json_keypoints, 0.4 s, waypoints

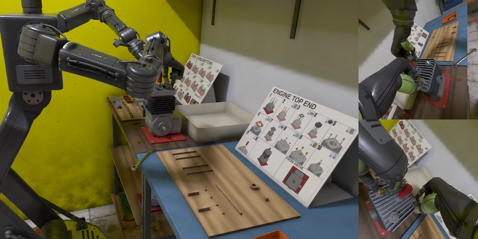R 524 -34 239, 3 7 -100, 86 50 7, 1, tips 14 35 124, 16 58 125, 7 44 69, -10 40 61, -21 40 55. L 452 39 238, 6 -14 -99, -65 75 -14, 0, tips 15 -37 124, 16 -59 126, 6 -43 69, -9 -40 61, -21 -39 55. Base. Camera 103 -1226 559, 34 87 -35, 94 -35 4
{"right": {"points": [520.0, -42.5, 358.9, 515.0, -38.7, 238.7, 532.8, -28.4, 240.0], "thumb": [14.5, 35.3, 124.2], "index": [15.8, 58.2, 124.8], "middle": [6.7, 43.6, 68.7], "ring": [-9.9, 40.0, 61.2], "little": [-21.0, 40.1, 55.4]}, "left": {"points": [445.4, 56.4, 356.9, 445.7, 46.9, 236.9, 458.7, 31.9, 239.8], "thumb": [14.7, -36.5, 124.0], "index": [16.4, -59.4, 126.3], "middle": [6.2, -43.5, 69.2], "ring": [-9.5, -40.1, 61.4], "little": [-20.6, -39.1, 55.4]}, "base": [0.0, 0.0, 0.000]}

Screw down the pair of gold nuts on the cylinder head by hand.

{"right": {"points": [516.0, -39.8, 359.0, 512.9, -34.8, 238.7, 532.6, -31.2, 240.0], "thumb": [16.5, 47.6, 120.0], "index": [17.7, 46.0, 120.2], "middle": [6.7, 43.6, 65.3], "ring": [-9.8, 40.5, 57.6], "little": [-21.1, 40.6, 52.3]}, "left": {"points": [449.7, 60.2, 356.4, 449.2, 47.7, 236.6, 457.4, 29.8, 240.1], "thumb": [15.7, -46.5, 120.7], "index": [18.1, -44.6, 121.3], "middle": [6.2, -43.5, 64.9], "ring": [-9.5, -40.1, 58.5], "little": [-20.7, -40.1, 52.4]}, "base": [-0.1, 0.0, 0.000]}
